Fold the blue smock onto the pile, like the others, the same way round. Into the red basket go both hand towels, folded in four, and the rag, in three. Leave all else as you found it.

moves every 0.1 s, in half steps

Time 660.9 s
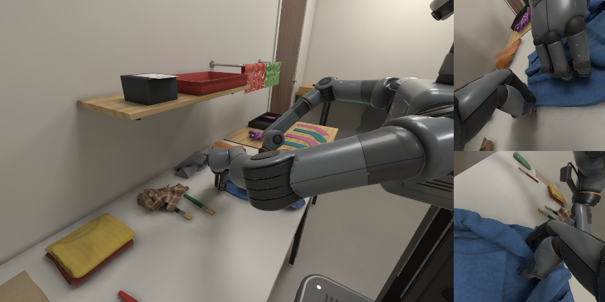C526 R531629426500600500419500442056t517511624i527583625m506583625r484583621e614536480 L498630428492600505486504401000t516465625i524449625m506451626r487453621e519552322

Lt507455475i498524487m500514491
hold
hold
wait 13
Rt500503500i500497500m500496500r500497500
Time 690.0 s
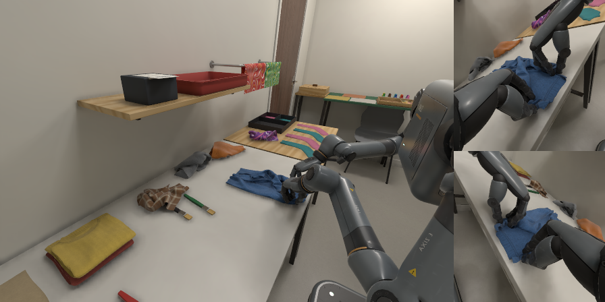C526 R583630428493598484400494503003t517535625i524550625m506559625r486559621e700583446 L569630407512598513547506412010t517467624i525441625m506440625r487446621e573594289

Rt500505498i500498499m500499499r500495500 Lt500494500i499506500m500505500r501506500
Rt502522492i499488495m500494497r501490500 Lt500494500i499507500m500505500
Rt505536483i498480490m500489495 Lt500493499i499508499m500500499
Rt507545475i498475486m500487494r501490497 Lt500493499i499509498m500499500
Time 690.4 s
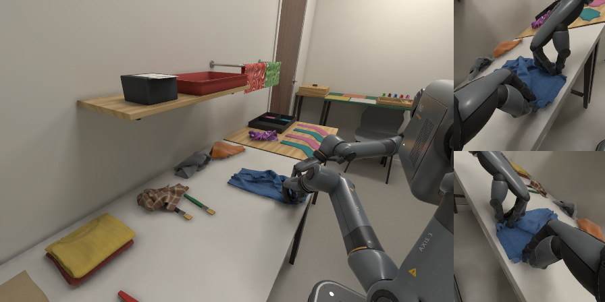C526 R583630428493598484400494503000t516537624i524549624m506554623r487551621e700583446 L569629407512598513547506412004t517465625i524445626m506443625r487452621e572594289

Rm500491496 Lt502479493i499514495m500506498
R502506501t508541476 Lt505465483i498521490m500512496
R502504501 Lt507455475i498528486m500515494
Lt507456475
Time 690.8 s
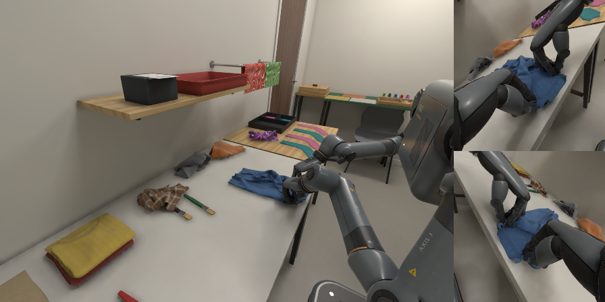C526 R583630428494598484400494503000t515540623i524549625m506555623r487546619e700583446 L569630407512598513547506412000t516462624i524447626m506444624r487452621e573594289

R502506501
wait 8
R502508501
hold
R502506501 L498506499
hold
hold
hold
hold
R499496502 L498496499
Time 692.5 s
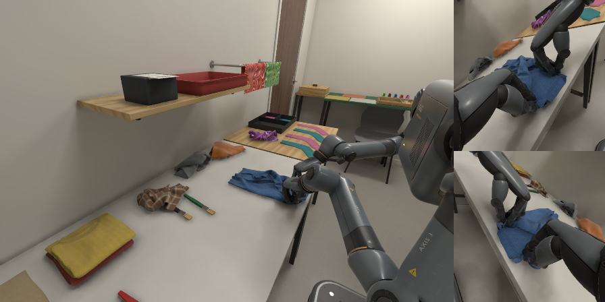C526 R583630428494598484400494503000t515540623i524549625m506555623r488546619e700583446 L569629406512598513547506412000t516462624i524447626m506444625r487452621e572594289

R498484504 L497484501
R496468504 L494468504
R490456506 L490458506m500514493
R488452507 L487452509
